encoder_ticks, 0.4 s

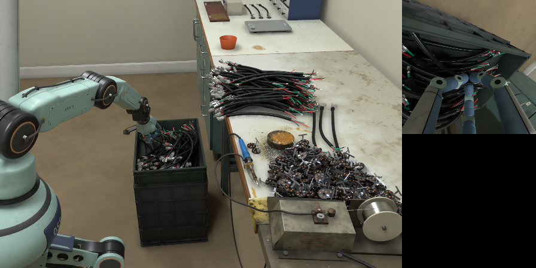R joints -62 88 38 -19 20 -3, 272 712 428, 16 45 -88, 16 87 47, 8, tips 0 -10 146, 10 4 145, -13 8 146. Torso joints 76. Camera 380 -865 1411, 6 85 -53, 100 -8 -1
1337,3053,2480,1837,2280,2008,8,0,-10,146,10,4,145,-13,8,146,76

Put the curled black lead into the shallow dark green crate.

1342,3104,2410,1857,2294,1984,0,0,-1,141,-2,-2,138,1,-1,139,76
